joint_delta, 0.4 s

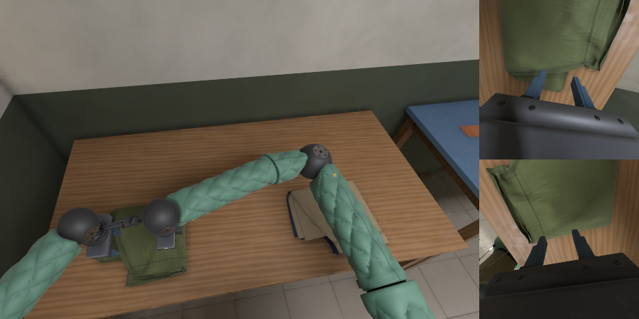R joints 94 6 -82 108 -93 97 24, 582 240 110, 15 3 -99, 96 -23 14, 50. L joints 123 76 -113 125 99 -85 -55, 616 402 109, 12 -8 -99, -97 21 -14, 50. Torso joints 460. Base. Camera 232 160 913, 56 -23 -79, -34 -94 3

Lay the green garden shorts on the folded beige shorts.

R481507512385551508386500 L478396480367543472454500 T501 B500500500
